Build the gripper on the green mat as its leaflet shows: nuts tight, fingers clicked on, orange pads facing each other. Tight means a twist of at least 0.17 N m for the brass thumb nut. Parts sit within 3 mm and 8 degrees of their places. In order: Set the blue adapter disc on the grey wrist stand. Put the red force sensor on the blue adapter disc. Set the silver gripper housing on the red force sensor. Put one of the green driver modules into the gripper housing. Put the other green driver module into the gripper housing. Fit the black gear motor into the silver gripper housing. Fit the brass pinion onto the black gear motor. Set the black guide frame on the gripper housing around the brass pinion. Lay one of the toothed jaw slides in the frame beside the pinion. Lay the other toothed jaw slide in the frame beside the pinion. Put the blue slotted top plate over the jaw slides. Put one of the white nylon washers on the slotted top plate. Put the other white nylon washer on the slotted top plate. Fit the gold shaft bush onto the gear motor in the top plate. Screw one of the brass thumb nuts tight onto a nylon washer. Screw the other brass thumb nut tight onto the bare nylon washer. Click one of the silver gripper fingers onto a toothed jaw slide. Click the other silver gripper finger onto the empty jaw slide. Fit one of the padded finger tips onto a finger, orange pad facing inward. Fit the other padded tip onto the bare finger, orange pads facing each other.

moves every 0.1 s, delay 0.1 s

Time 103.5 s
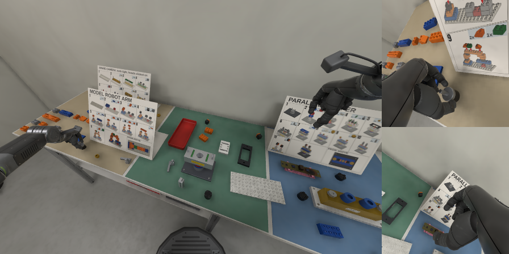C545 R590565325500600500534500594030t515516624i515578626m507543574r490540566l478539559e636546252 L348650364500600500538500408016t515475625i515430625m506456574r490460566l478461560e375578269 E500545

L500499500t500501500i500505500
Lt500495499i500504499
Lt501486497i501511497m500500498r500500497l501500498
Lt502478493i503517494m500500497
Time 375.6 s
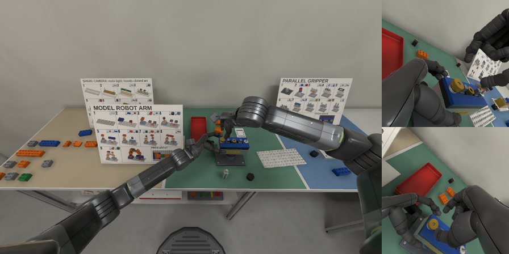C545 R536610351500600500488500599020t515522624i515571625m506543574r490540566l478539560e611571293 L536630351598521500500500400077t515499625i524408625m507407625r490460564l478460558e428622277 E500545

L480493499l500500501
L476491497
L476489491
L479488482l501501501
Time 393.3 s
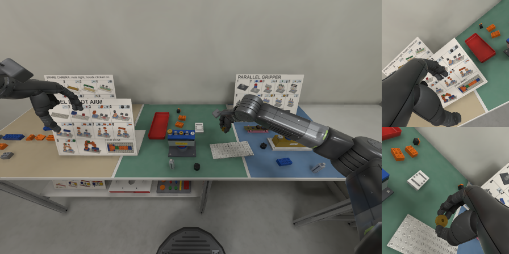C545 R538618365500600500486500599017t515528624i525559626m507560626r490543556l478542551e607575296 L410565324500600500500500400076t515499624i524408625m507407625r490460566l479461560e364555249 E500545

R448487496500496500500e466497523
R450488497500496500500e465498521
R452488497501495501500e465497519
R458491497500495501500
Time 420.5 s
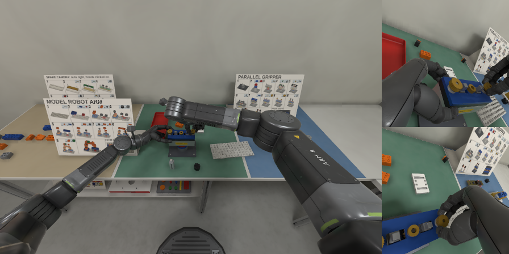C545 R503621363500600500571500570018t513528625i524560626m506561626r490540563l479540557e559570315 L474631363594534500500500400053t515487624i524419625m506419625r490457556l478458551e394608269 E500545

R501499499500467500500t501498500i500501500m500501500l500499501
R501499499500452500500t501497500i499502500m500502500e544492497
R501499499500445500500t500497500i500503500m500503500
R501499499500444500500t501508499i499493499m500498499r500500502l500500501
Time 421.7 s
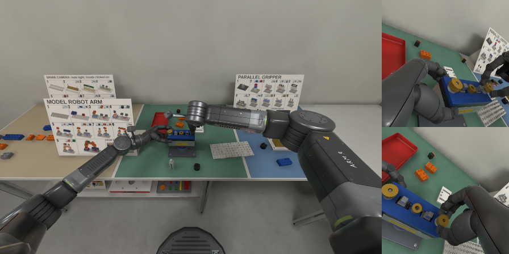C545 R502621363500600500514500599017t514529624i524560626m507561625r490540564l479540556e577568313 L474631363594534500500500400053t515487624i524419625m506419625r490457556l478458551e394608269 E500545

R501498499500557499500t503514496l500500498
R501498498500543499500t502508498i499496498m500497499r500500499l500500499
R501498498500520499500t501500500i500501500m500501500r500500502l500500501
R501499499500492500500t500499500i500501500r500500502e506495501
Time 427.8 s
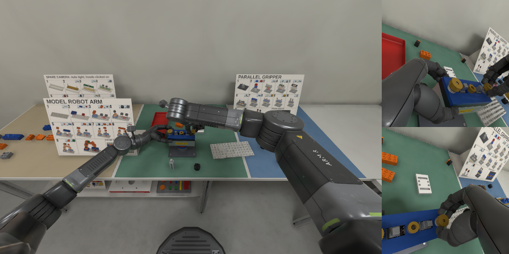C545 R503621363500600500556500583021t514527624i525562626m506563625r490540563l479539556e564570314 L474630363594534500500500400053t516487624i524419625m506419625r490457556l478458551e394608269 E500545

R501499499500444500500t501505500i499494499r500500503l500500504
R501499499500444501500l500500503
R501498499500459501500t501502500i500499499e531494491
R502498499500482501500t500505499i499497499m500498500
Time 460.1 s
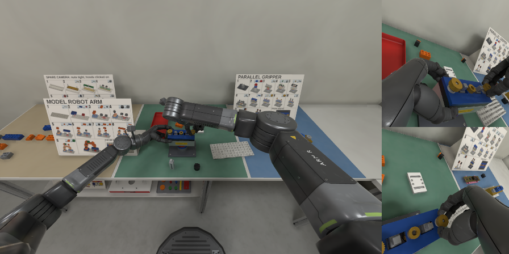C545 R503622363500600500574500567016t511529624i524559626m507561625r490540559l479540554e557571315 L474630363594534500500500400053t515487624i524419625m506419625r490457556l478458551e394608269 E500545

R500498499500499500500t505507499i499496499m499496499r500500499
R500498499500496500500t499500500i500500501m499500500r500500501l500499501
R500496499500491500500t499499500i500501500m500501500
R500492498500485500500t500498500i500501500m501501500
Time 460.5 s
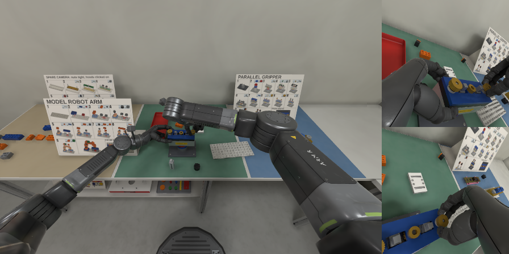C545 R502622363500600500572500569018t511528624i525560626m506562626r490541558l478540553e557571315 L474631363594534500500500400053t515487624i524419625m506419625r490457556l478458551e394608269 E500545

R501488498500482500500t500498500i500502499m501501499
R501485499500481500500t500497500i500503499m500502499
R501488499500485500500t502494500i499510499m500508499r500500502l501500502
Rt503496500i499509500r500498503l501500504
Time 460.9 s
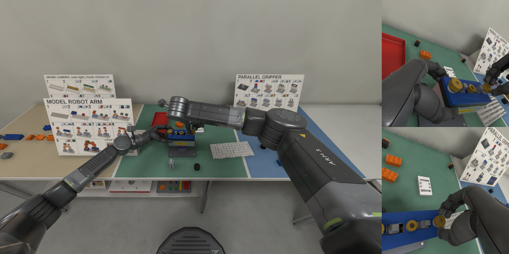C545 R502618363500600500555500583022t511526624i525563626m507564625r490541558l478539553e563568315 L474631363594534500500500400053t515487624i524419625m506419625r490457556l478458551e394608269 E500545

R501498499t503498500i499506500m500505500r500499506
Rt502501500r500500504l500500504
Rt502501500r500501503l500500502
hold
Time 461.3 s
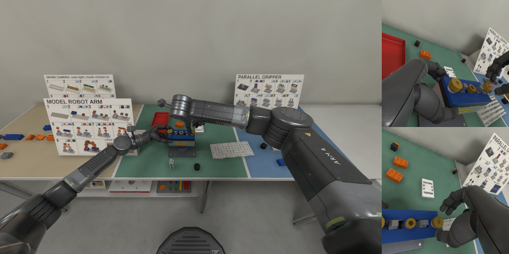C545 R502616363501600500549500587034t514522624i524571625m507571625r490540564l479539558e565567315 L474631363594534500500500400053t515487624i524419625m506419625r490457556l478458551e394608269 E500545

Rt501496501i500506502m499495497r500500501
Rt500485502i497518502m498482485r500500501
Rt500473500i496526500m499473465
Rt500471498i495527497m500480461r500500501l500500501
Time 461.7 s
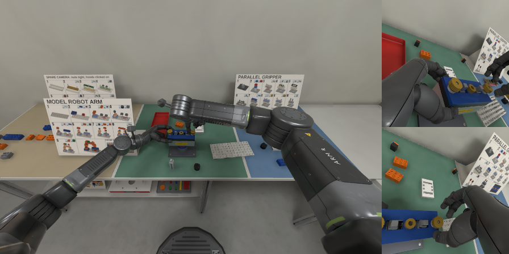C545 R502616363500600500549500587042t515514626i522583628m505558616r490540565l478539559e565567315 L474631363594534500500500400053t515487624i524419625m506419625r490457556l478458551e394608269 E500545

Rt500479496i494517496m501491467
Rt500489497m501498485
Rt500497499m501499494
Rm500500497
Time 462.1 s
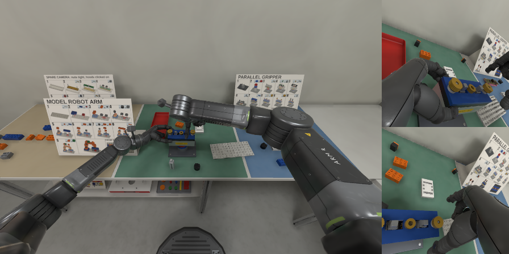C545 R502616363500600500549500587069t515488623i516602625m506543577r490540566l478539560e565567315 L474631363594534500500500400053t515487624i524419625m506419625r490457556l478458551e394608269 E500545

Rt500505501i499500500 Lt501484498i499508500m500508499
R501499499500496501500t500511501i499495500 Lt502472494i499514499m500514497r500500501
R501499499500491501500t500515501i500490500 Lt504458487i498521496m500520494
R501499499500487500500t500513501i500489500e512495499 Lt504457487i498522496m499521494r499500500
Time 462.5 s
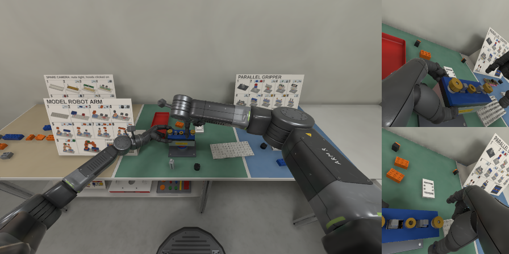C545 R502617363500600500547500589059t515496624i515597626m506543575r490540566l478539560e566567315 L474631363594534500500500400052t515486624i524419626m507420625r490457557l478458551e394608269 E500545

R501498499500486500500t500512500i500490500 Lt504456486i498523496m499522494
R501498499500486500500t500512500i500489500
R501499498500487500500t500511500i500489500 Lr500500499
R501499499500487500500t500511500i500489500
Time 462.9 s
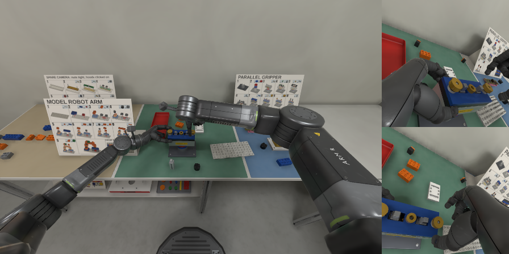C545 R502617363500600500529500596037t515512625i515583626m506543575r490540566l478539560e570566314 L474631363594534500500500400051t515486624i524420626m506420625r489457557l478458551e394608269 E500545

R501499499500486500500t500509500i500489500
R501499499500486501500t500507500i500494500
R502499499500486501500t500502500i500495500
R501499499500487501500
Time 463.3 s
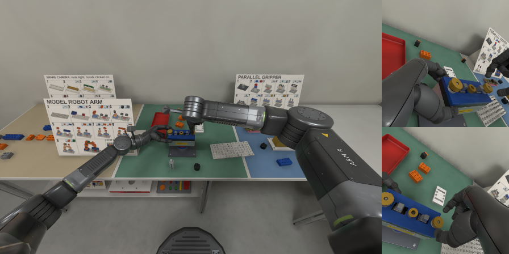C545 R502617363500600500511500599021t515522625i515572626m506543575r490540566l478539560e575566314 L474631363594534500500500400051t515486624i524420626m506420625r490457556l478458551e394608269 E500545

R501499499500487500500t501508498i501489498m500500498r500500499l501500499
R501499498500486500500t500502500i500499500m500501500r500501500l501500500
R502499499500486500500r500501500e512496497
R501499499500486500500r500500501
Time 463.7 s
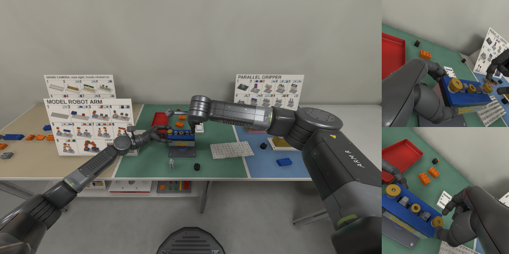C545 R502617363500600500492500600015t515526624i516567625m506543574r490540566l479539559e579566312 L474631363594534500500500400051t515486624i524420626m506420625r490457556l478458551e394608269 E500545

R501498499500487500500
R501498499500487501500
R501499499500487501500
R501499499500486501500
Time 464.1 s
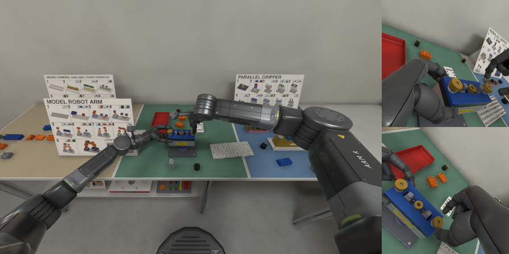C545 R502616363500600500474500597018t515524625i515570626m506544574r490540566l479539560e583565311 L474631363594534500500500400051t515486624i524420626m506420625r490457556l478458551e394608269 E500545

R501499499500486500500
R501502499501490500500
R501507499
R501510499
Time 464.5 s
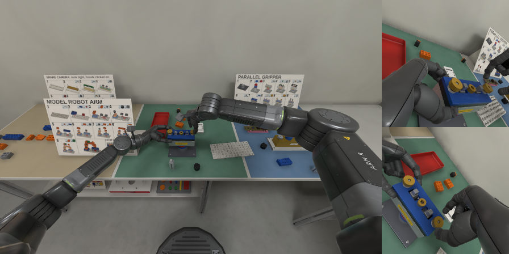C545 R502617363500600500459500591018t515524625i515570626m506544574r490540566l479539560e586565310 L474631363594534500500500400051t515486624i524420626m506420625r490457556l478458551e394608269 E500545

R501509499
R501507499
R501505499
hold
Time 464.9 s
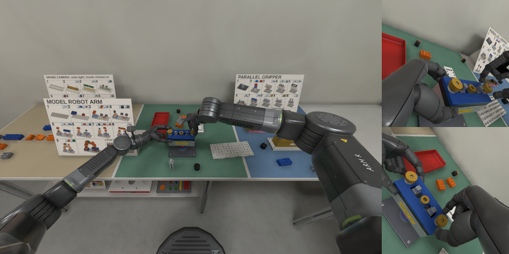C545 R502621363500600500459500591018t515524625i515570626m506544574r490540566l479539560e586567310 L474631363594534500500500400051t515486624i524420626m506420625r490457556l478458551e394608269 E500545

hold
R501499499
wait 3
Rt500505500i500496500
Rt500507500i500494500
Ri500493500
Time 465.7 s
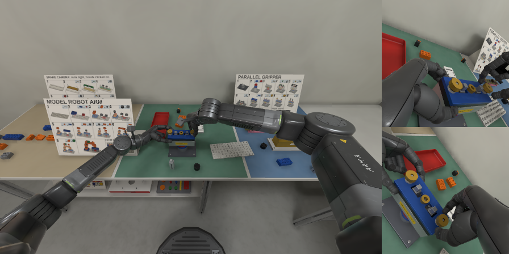C545 R502621363500600500459500591015t515526625i515568626m506544574r490540566l479539560e586568310 L474631363594534500500500400051t515486624i524420626m506420625r490457556l478458551e394608269 E500545

Rt500505500i500493500
Rt501507498i501492498r500500499
Rt502523492i503477491m500500497r500500497l500500498
Rt505536483i507465482
Rt505540479i508461478m500500497r500500497l500500497
Rt505541479i508461478m500500497r500500497
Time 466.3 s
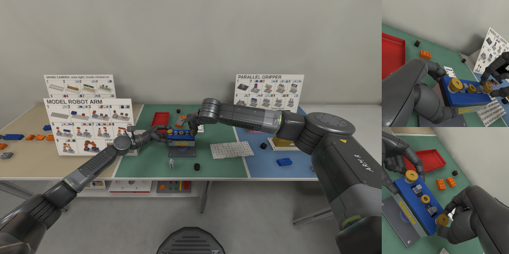C545 R502622363500600500459500591008t515530624i515563625m506544572r490540564l479539558e586568310 L474631363594534500500500400051t515486624i524420626m506420625r490457556l478458551e394608269 E500545

Rm500500497r500500497l501501498
Rt506540480m500500497r500500497l501501498
Rm500500497r500500497l501501498
hold
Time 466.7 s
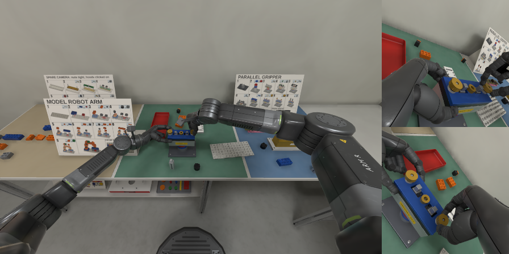C545 R502622363500600500459500591008t514531624i516563625m506544569r491540560l479540555e586568310 L474631363594534500500500400051t515486624i524420626m506420625r490457556l478458551e394608269 E500545

Rm500500497r500501497l500500498
hold
Rm500500497l500500498
hold
Rm500501498r499501499l500501499
R500499500500502500500
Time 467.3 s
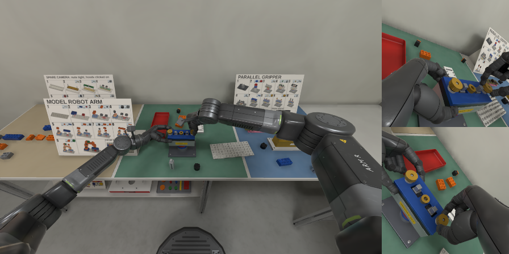C545 R502622363500600500459500591008t514531624i516563625m506545564r491541557l479540552e586568310 L474631363594534500500500400051t515486624i524420626m506420625r490457556l478458551e394608269 E500545

R500498500500505500500
R500498499500508500500r500501499l500501499e496497502
R501498499500510500500
R501498499500510500500
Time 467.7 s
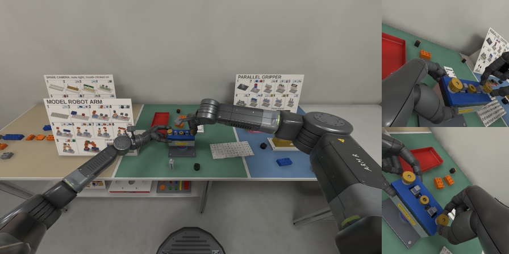C545 R502622363500600500466500594008t513531624i516563625m506545563r490542556l478542551e585568310 L474631363594534500500500400051t515486624i524420626m506420625r490457556l478458551e394608269 E500545

R501499499500510500500
R501499499500510500500
R501498499500510500500t511540480r500501500
R502498500500510500500
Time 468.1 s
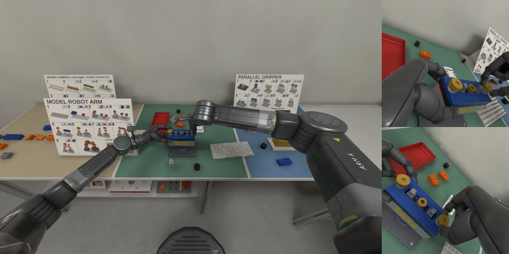C545 R502622363500600500479500598008t510531624i516563625m506545563r490542556l478542551e583568311 L474631363594534500500500400051t515486624i524420626m506420625r490457556l478458551e394608269 E500545

R502498500500510500500
R501498499500509500500
R501498499500507500500t514540480i507462479
R502498499500505500500
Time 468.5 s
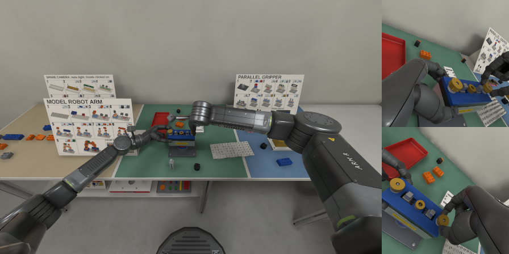C545 R502622363500600500491500600008t510531624i517562625m506545563r490543556l478542551e580569312 L474631363594534500500500400051t515486624i524420626m506420625r490457556l478458551e394608269 E500545

R502498499500504500500
R501498499500503500500
R501499499500504500500
R501499499500500500500
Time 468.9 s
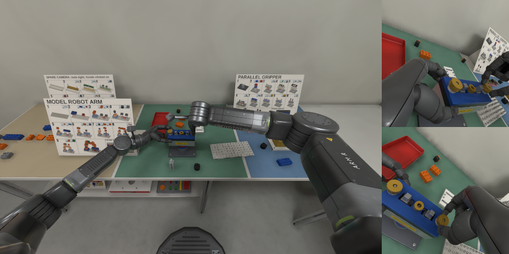C545 R502622363500600500496500600009t512530624i516562625m506545563r490543556l478542551e579569312 L474631363594534500500500400051t515486624i524420626m506420625r490457556l478458551e394608269 E500545

Rt513541479
hold
hold
hold
R501499499500496500500
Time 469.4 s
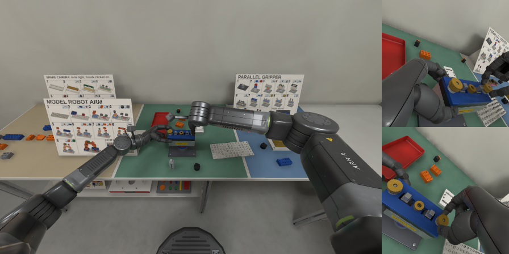C545 R502622363500600500495500600009t513530624i516563625m506545563r490543556l478542551e579569312 L474631363594534500500500400051t515486624i524420626m506420625r490457556l478458551e394608269 E500545

R501499499500491500500
R501498499500489500500
R501498499500490500500t509532486i505470486
R501498499500494501500t502512497i502489497
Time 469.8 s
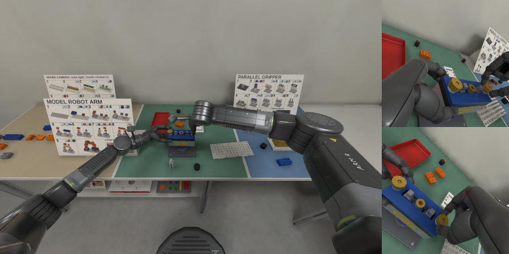C545 R502622363500600500483500599009t515530624i515562625m506545563r490543556l478542551e581569311 L474631363594534500500500400051t515486624i524420626m506420625r490457556l478458551e394608269 E500545

R500499499t498500500i500501500
Rt498499500i499501500
R500499499t498499500i499501500
Rt500498499i500502499
